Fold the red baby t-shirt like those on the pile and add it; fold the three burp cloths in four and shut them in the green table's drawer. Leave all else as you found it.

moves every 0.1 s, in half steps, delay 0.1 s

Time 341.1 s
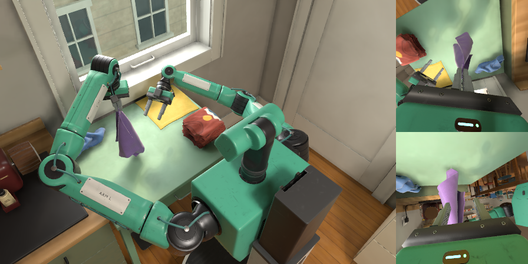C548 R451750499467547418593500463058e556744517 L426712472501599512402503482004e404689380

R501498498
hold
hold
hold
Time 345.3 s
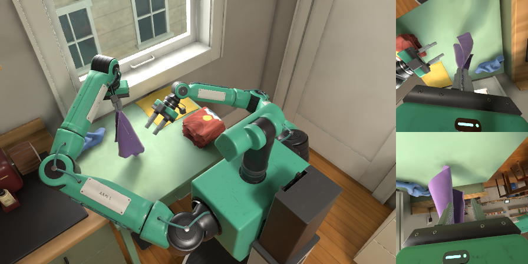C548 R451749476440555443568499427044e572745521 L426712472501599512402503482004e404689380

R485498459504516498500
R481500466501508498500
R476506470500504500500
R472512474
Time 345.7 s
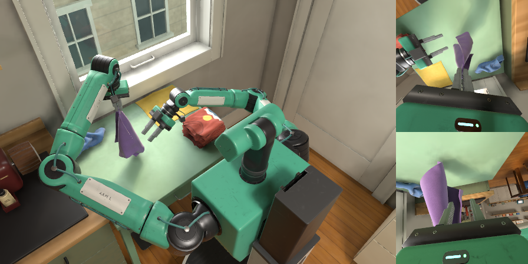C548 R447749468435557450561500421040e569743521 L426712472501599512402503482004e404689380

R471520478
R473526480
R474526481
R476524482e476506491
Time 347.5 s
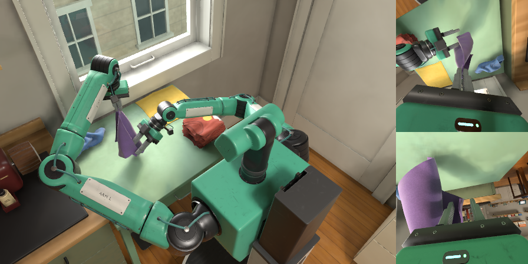C548 R435760459435557451560500420040e557747516 L426712472501599512402503482004e404689380

hold
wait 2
R503498500500500500490
hold
hold
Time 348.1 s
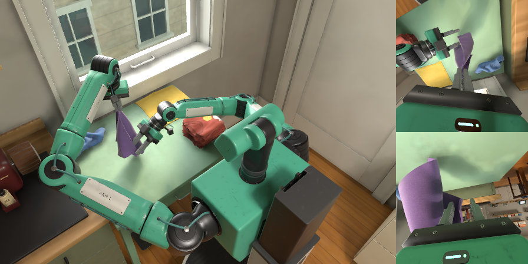C548 R435760459435557451560500420030e557747516 L426712472501599512402503482004e404689380

hold
R501498498500500500490
hold
R501498498500500500490
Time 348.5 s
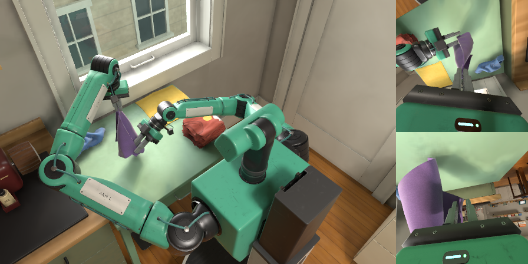C548 R435760459435557451560500420020e557747516 L426712472501599512402503482004e404689380

hold
R501498498500500500490
hold
hold
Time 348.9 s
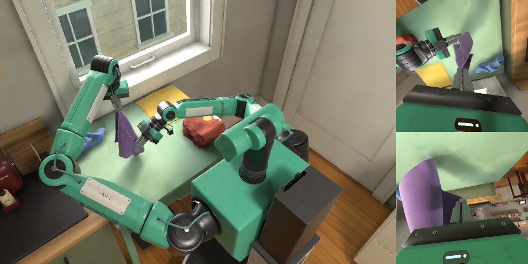C548 R435760459435557450560500420003e557747516 L426712472501599512402503482004e404689380

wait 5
R508496499503500497500 L501498493500494497500
R514494502505500494500 L500496487498486496500
R517494501506500492500 L500496484498482496500
R520494501506500492500 L498496483498482496500
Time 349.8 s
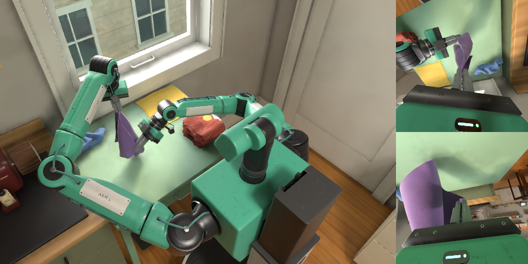C548 R437759460436560452560500420003e557746517 L426712470502599511403505475004e403690379

R520490501506500492500 L497496482497480495500
R519490503508498491500 L498496480497476495500
R520490504509498489500 L500498479498474493500e497486479
R523488504509500489500 L500498479498474493500e499476473
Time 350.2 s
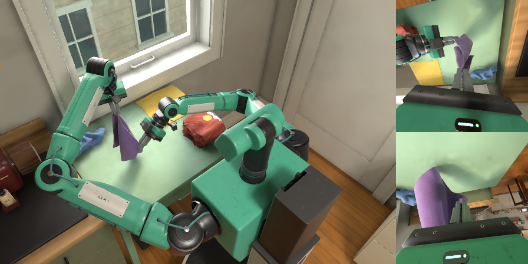C548 R440758460441567455561500421003e557741518 L425712467504599510409508460004e402690377

R524486502509500489500 L499496476498472493500e498482475
R523486501510498488500 L499498476496470492500
R524486502510498488500 L498502475496468492500
R524484502510500488500 L501502474496468492500
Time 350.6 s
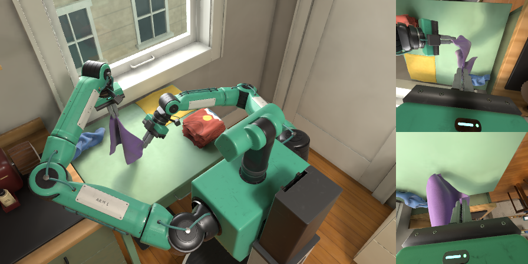C548 R445755461447575460561501421003e557735520 L424712462508599509420512441004e401686370

R524482502512500486500 L502500473496468492500
R524482502512498486500 L502500473496468492500
R524480502512498486500 L502504473495466491500
R524480502510498485500 L502504476495466491500
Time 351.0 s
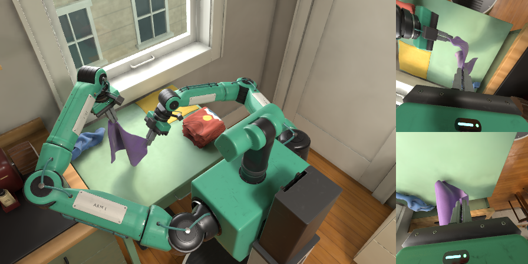C548 R450752462455583466562501421003e556728520 L424713456512599509438515423004e400687365

R523478501510500485500 L503504474496466492500
R522478502512500486500 L505504473496464492500
R523478501512498486500 L505504473495464491500
R523476501512498486500 L503506474495466491500
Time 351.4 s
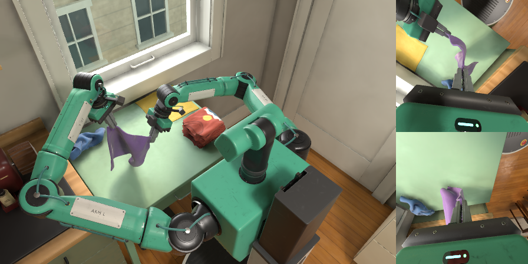C548 R455747462464589473562501422003e554720520 L424714450516598510461516409004e398689359

R522476502512500486500 L505508475495466491500e496502471
R522476502512500486500 L506508474496464492500
R522476502512498486500 L507506472496464492500
R520476501512498486500 L508508475496466492500
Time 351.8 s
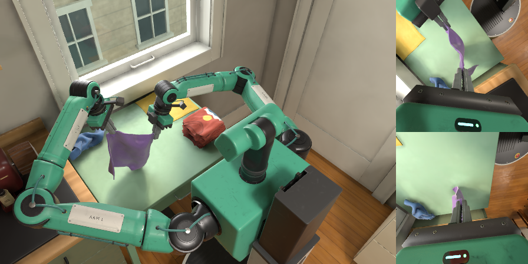C548 R459742463474595480563501422003e551713519 L425716445520597512488514402004e397689352

R518474500512500486500 L508508478495466491500
R518474500512500486500 L508508478495466491500
R518476500512498486500 L509508476496468492500
R517474498509498486500e485464487 L511508478496468492500
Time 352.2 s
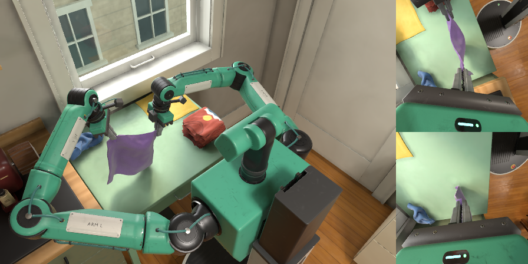C548 R462737463484598488563501422003e548705517 L426718440523596514514511402004e397691345

R514474499509500486500 L511510481496470492500
R513476500510500488500 L510510482495470493500
R513478500509498489500 L510508482497472495500
R513478497509498489500 L511508483497474495500
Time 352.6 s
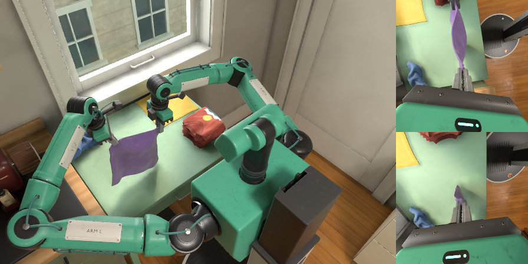C548 R465732463494600495564500423003e545698515 L428721436525595517537507407004e397693339

R513478497509500489500e487472487 L510508485497474495500
R510480498508500491500e493462486 L510508485498476493500
R510482498506500492500e494460485 L512506486498478493500
R510482498506500492500e494464485 L510506488497478495500
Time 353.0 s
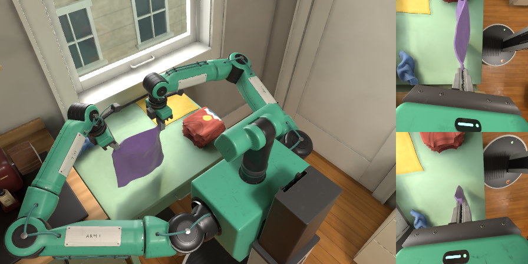C548 R467728462502600501564500423003e543691512 L429723432526594520553503416004e397694333

R508482499506498492500e494468485 L509506489498480496500
R507484498505498494500e496470486 L509506492498484496500
L507502495
hold
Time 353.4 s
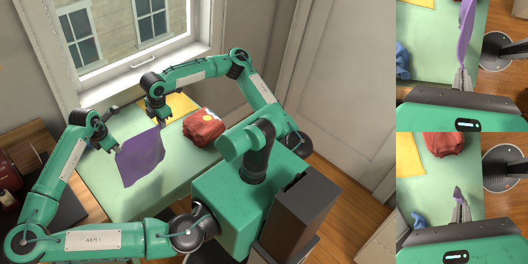C548 R468725462507600506565500424003e542683509 L431725430527594522564500423004e397695330

R504498501500500500500
L503498500500498500500
R503498500
hold
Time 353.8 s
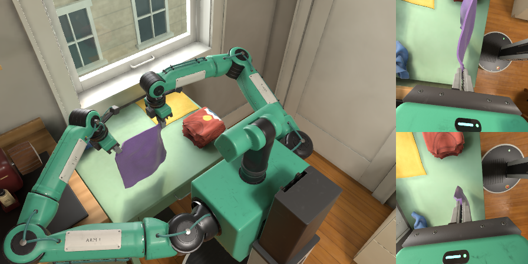C548 R468725462507600506565500424003e542682508 L431725430527594522565500424004e397696330

hold
hold
L503498503
R504500501 L505498504
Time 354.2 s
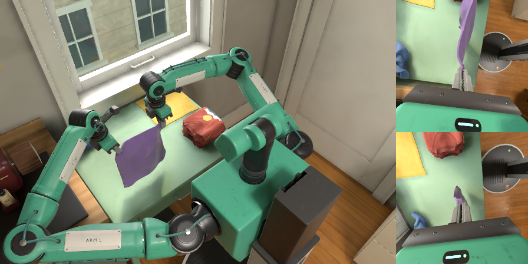C548 R468725462507600506565500424003e542682508 L431725430527594522565500424004e397696329

hold
hold
hold
hold
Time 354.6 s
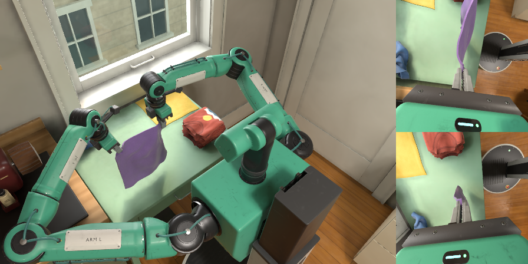C548 R468725462507600506565500424003e542683508 L431725431527594522565500424004e397695330

hold
hold
hold
hold
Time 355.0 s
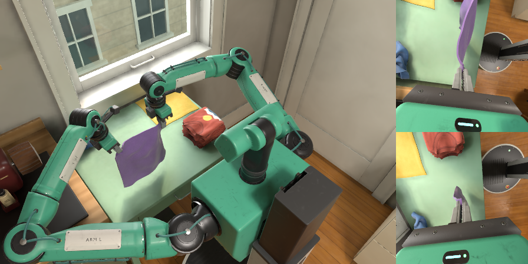C548 R468725462507600506565500424003e542683508 L431725431527594522565500424004e397695330

hold
hold
hold
hold
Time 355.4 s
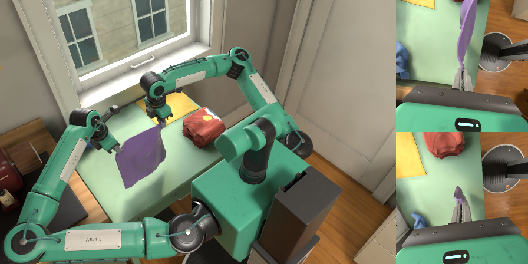C548 R468725462507600506565500424003e542683508 L431725431527594522565500424004e397695330

hold
hold
hold
hold
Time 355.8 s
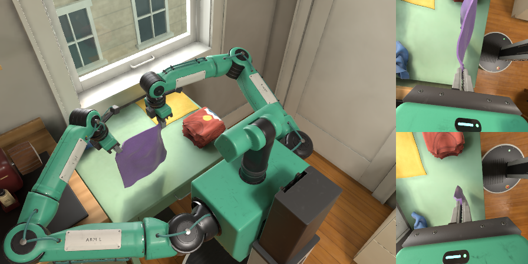C548 R468725462507600506565500424003e542683508 L431725431527594522565500424004e397695330

hold
R490498518e501486496 L487496515
R476496535e502476491 L473494532
R470496542e496486492 L467496540
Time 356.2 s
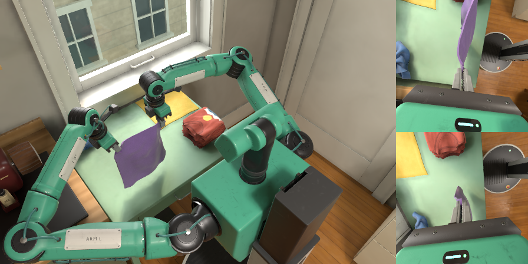C548 R466725465507600506565500424003e542681508 L429724433527594522565500424004e397695331

R471498541e491502495 L467498540
R473496542e488506495 L468496538
R472496539 L469496537
R472496537 L471496538
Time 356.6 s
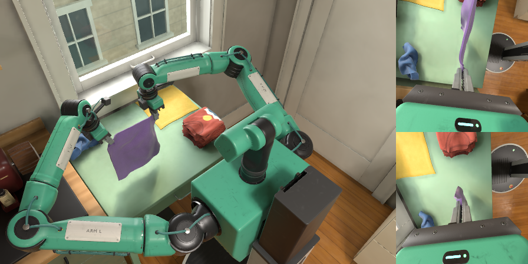C548 R459724474507600506564500424003e541680507 L421724441527594522565500424004e396694338

R471498538 L471498538
R468500541 L468500541
R466500544 L467500543502500501500
R464502546503500503500e477506486 L464500546503500503500
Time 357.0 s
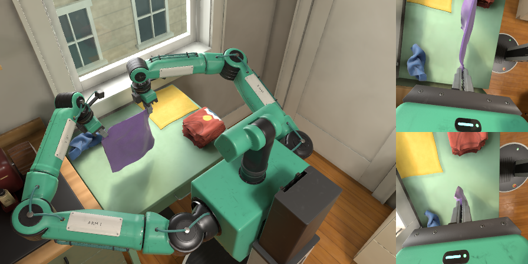C548 R452725483507600505565500424003e538682505 L413725450527594522565499424004e396694346

R464504546e476504485 L464502546
R467504543505500504500 L466504544503498503500
R469506540 L469506540505498504500
R477508530505500504500 L478508529503500505500
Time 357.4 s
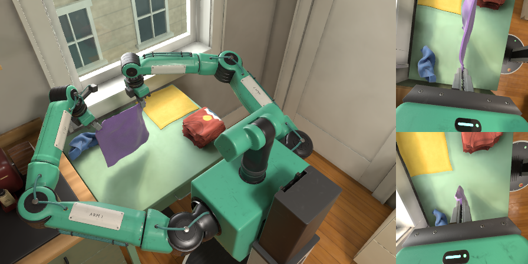C548 R444726493506600508564502424003e533683502 L405726460525594524565502424004e396694355

R487508518505500504500 L487508518503500505500
R496512507505500507500 L496512507506500505500
R503518500505500507500 L502518501506500505500
R505524497506500505500 L505522497506500505500
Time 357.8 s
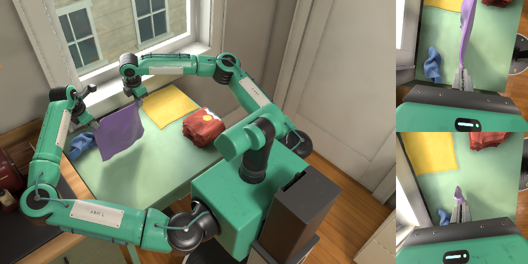C548 R441729496502599511564507424003e531685502 L402729463522594527564507424004e397695358

R507528495505500504500 L507526495506498505500
R513528487506500505500 L513528487506498505500
R522526477508500506500e520502514 L521528478506500505500
R530528467508500506500e521500515 L530528467506500505500e498510459
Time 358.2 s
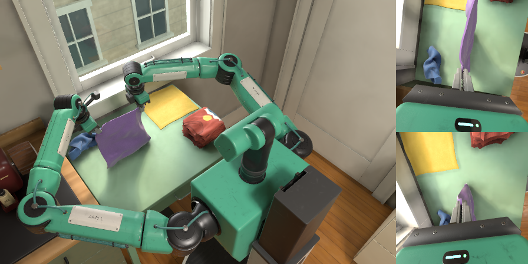C548 R442734495500599514564511424003e534687505 L403734462519593531564512424004e395698353

R536530463506500505500e523504516 L535530461508500506500
R536534463506500505500 L535532461508500506500
R535538464506500505500 L532540462506500505500
R536546460506500505500e513528516 L533546460506500505500
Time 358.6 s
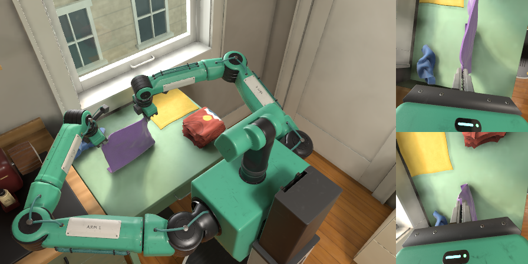C548 R449742487495598521563519425003e539687508 L411742454514592536563519425004e395701343

R537548458508500506500 L537548458508500506500
R539550457508500506500 L540550455508500506500
R541552454509500508500 L541552454508500506500
R544554451509500508500 L543554452509500508500
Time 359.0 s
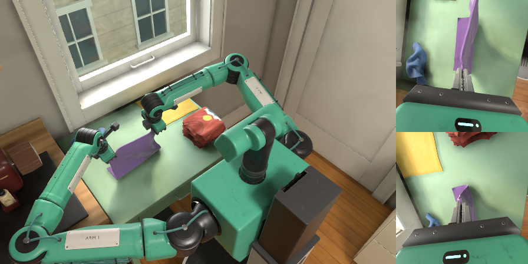C548 R456752479491596525562526426003e541691511 L417752446511591541563526426004e395706332

R544554451508500506500 L543554452509500508500
R545556452508500506500 L542554449508500506500e512516455
R545554452508500506500 L542554449506500508500
R544550451506500505500e483516496 L544550451506500508500
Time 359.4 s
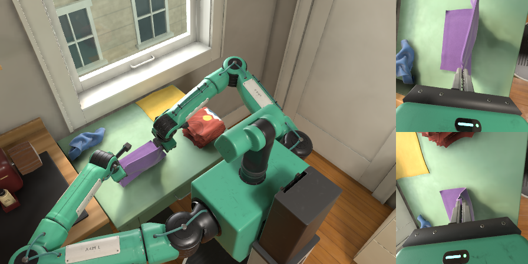C548 R466766467485593532560535428003e541695512 L427766434505588547561534428004e397711320

R540542455506500505500e480514493 L540544455506500505500
R535536461506500505500e479512491 L535536461505500504500
R530532467505500504500 L530530467505500504500
R525522474503500503500 L525522474505500504500
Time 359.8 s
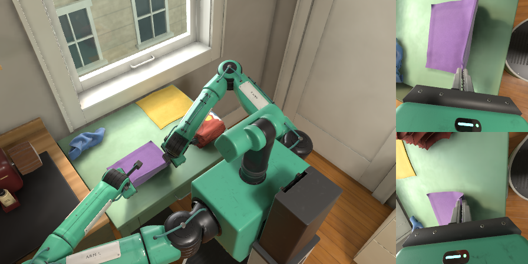C548 R474775457481591537559540430003e536698510 L436775425502586551559540430004e400715312

R522516480503500503500 L519518477
R513508487 L513508487
hold
hold
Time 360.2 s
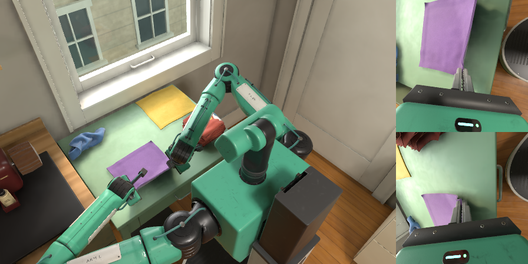C548 R477778453480590538558542431003e534700508 L439778421501585552559542431004e401717308

L500498500502500501500
hold
hold
R499484504491498495500 L499486504493500496500
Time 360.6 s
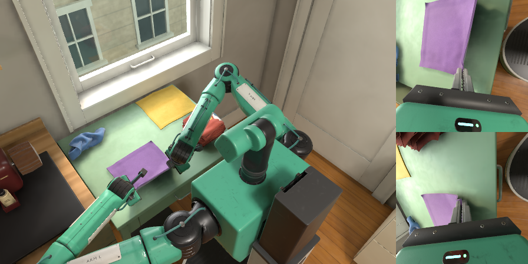C548 R477778453480590538558542431003e533701508 L439778421501585553559542431004e401717308

R494470510482498490500 L495472509486500491500
R490466518479500488500 L492468516485500487500
R486470520479500488500 L487470518483500486500
R479472525479498488500 L481470523482500485500
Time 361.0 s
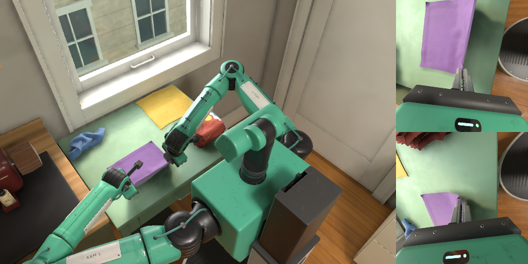C548 R475773456487596526561529427003e538700511 L437773423507589545562531428004e400715311

R476472532479498488500 L477470530479500485500
R469474540479500488500 L474474538477500484500
R467482543477500486500 L471480541477500484500
R464490543477500484500 L467488543474500484500
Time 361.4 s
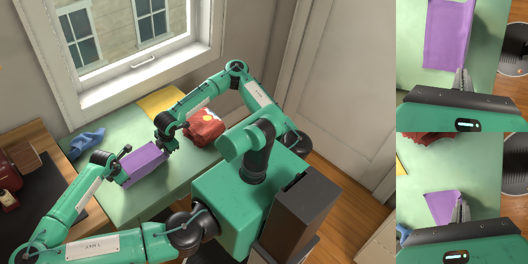C548 R469767464496599511564511424003e543701514 L431768430518594530564511424003e397711322

R464496543477500484500 L467494543474500484500
R464498543476500485500e484522494 L467496543473500483500
R466500544476500485500e481522492 L467500543472502484500
R462506546476502485500e470528486 L464508546472502484500
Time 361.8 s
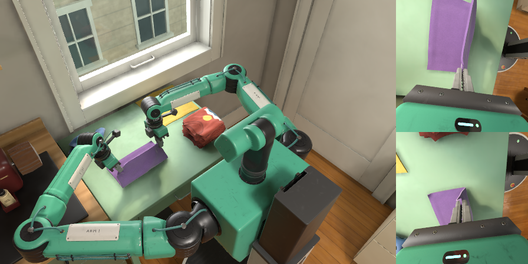C548 R460767473509599492564489424003e542706514 L423767440531594511564487424003e394710339

R463518545474502484500 L464518546472502484500e504502595
R464530543474500484500 L467528543473502483500
R468536541476500485500 L471534538474500484500
R475536534479502485500 L474536531476500485500
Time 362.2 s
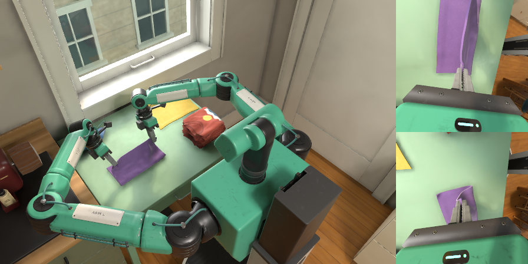C548 R452772483521594473561466428003e534713510 L415772449543590490560464429003e395710359

R480532527480502486500 L480532527477502486500
R482532521482502487500 L484530523480502486500
R483532520483502489500 L487532518480502486500
R487534515482502490500 L491534514482500487500
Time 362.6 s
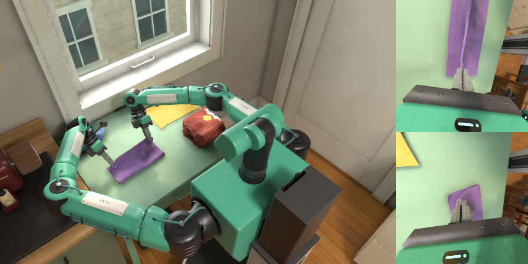C548 R447780489530586459555449434003e524722503 L410780455553581476554446436003e398716376

R494532510484502492500 L495532509483500489500
R499520504491500495500 L499520504491500492500
L502504501
hold
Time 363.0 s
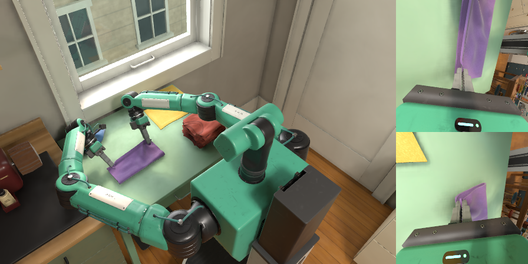C548 R445786491534580451552440439003e516728494 L408786457559574469549436441003e402723386

L504496498499500502500
L503498500
hold
hold
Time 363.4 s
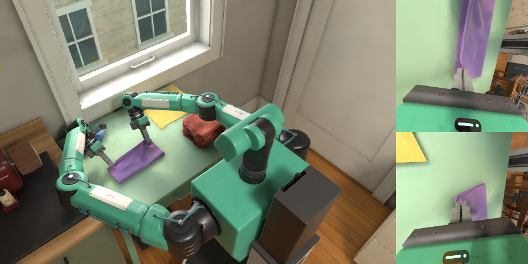C548 R445786491534580451552440439003e516728494 L408786457559574468550436442003e403723387

R507494495498500499510 L505494497500500500510
R511492493500500500519 L508492494500500500519
R511492493 L508490494
R507492495 L507492495
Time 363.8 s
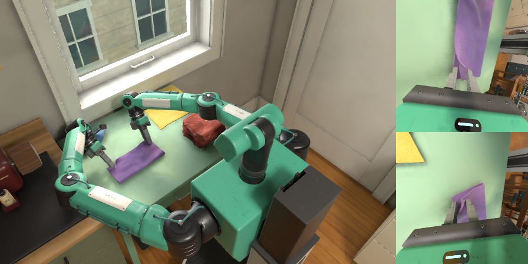C548 R446785491534580451552440439022e517728495 L409785456559574468550436442022e402722386

R495492509505500507500 L492494506500500503500
R484492523511502512500 L479494519502502504500
R481490529511502515500 L478494526502502507500
R485490527511502515500e503480503 L482494521504502508500
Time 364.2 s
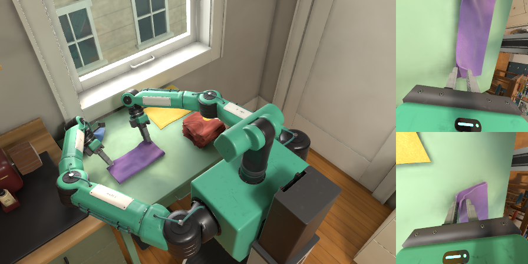C548 R443783494529584455555447436022e518726496 L406784459557576468550437441022e403722388

R491488521513504516500 L487492513508502509500
R494482516514504517503 L491488508512504510500
R504478514513504519500 L499482502515508513500
R511476515515504520500 L504476498517512514500
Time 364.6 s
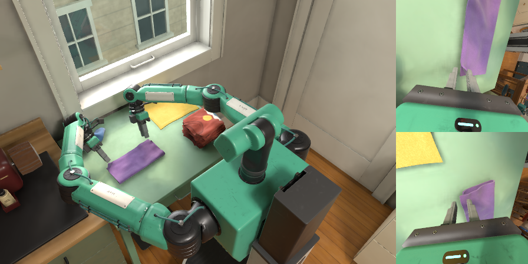C548 R441781498520590462558458430025e522722500 L403783461552581471553443437022e404720390

R513474513513502516500 L505476497517514514500
R512476510508502512500 L503476497514514512503e494476482
R511480509507502511500 L501480496512512510500e495476488
R511482509507502511504 L504480498512514510500
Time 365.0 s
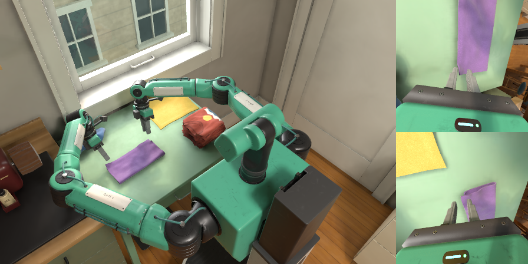C548 R443776501507595471561473426025e531718508 L403777461540589477550458424022e401714383

R511482509506504508500 L505484497512514510500
R512484507505504507503 L505486494512514507504
R510484506502502507500 L504486495510516506500
R512484507502502507500 L504488495509516508500
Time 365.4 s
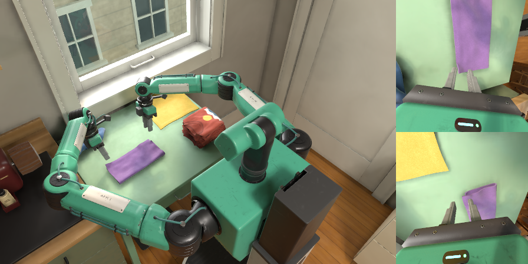C548 R445773503500597475561480423030e537715512 L404775460532593482544469416026e399710379

R512482507502504507500 L507492495511520509500
R515482507502506507504 L508496494512526510500
R516482506501506506500 L509498492511530509500
R517482504499506507500 L508498491512532507500
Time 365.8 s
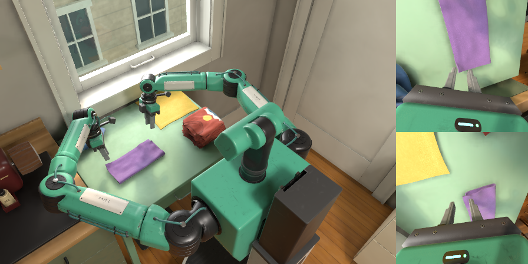C548 R447769505495597476559484421034e543713515 L404773459522596485530478407026e398708375

R517484501499506507500 L508500491512532507500
R520484501499508507505 L509500489510532506500
R520484498499508507500 L512500489510534506500
R520486498499508504500 L512500489510532506500
